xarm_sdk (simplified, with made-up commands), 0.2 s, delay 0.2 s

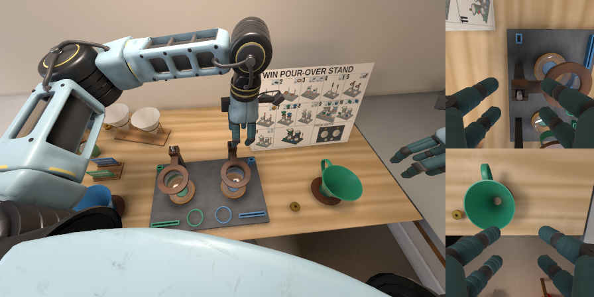R 362 -381 1020, 0 0 -100, 30 -95 0, 40, tips 19 -28 131, 19 28 131, -19 29 131, -19 -28 131. L 394 21 990, -2 -1 -100, -96 -29 2, 44, tips 18 30 131, 19 -30 131, -19 -30 131, -19 31 131. Base. Head 12 57. Camera 121 12 1335, 53 11 -84, 20 -98 0
right.set_servo_cartesian([361.5, -381.3, 1019.6, -179.9, -0.2, 17.5])
right.set_gripper_position(302)
right.move_thumb(18.6, -27.9, 131.0)
right.move_index(18.6, 27.9, 131.1)
right.move_middle(-18.6, 28.6, 130.8)
right.move_ring(-18.6, -28.1, 130.9)
left.set_servo_cartesian([394.2, 21.5, 989.7, 178.9, -0.3, -72.9])
left.set_gripper_position(335)
left.move_thumb(18.4, 29.8, 130.8)
left.move_index(18.6, -30.4, 130.9)
left.move_middle(-18.6, -29.6, 130.6)
left.move_ring(-18.6, 30.5, 131.1)
base.move(0.0, 0.0, 0.0)
head.move(11.6, 57.4)

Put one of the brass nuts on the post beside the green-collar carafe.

right.set_servo_cartesian([361.8, -381.3, 1019.5, -179.9, -0.2, 17.5])
right.set_gripper_position(303)
right.move_index(18.6, 28.0, 131.1)
right.move_ring(-18.6, -28.2, 130.9)
left.set_servo_cartesian([394.2, 20.8, 995.1, 179.8, -0.2, -73.0])
left.set_gripper_position(327)
left.move_thumb(18.4, 30.2, 130.7)
left.move_index(18.6, -30.2, 130.8)
left.move_middle(-18.6, -30.2, 131.0)
left.move_ring(-18.6, 31.4, 131.4)
base.move(-0.1, 0.2, 0.0)
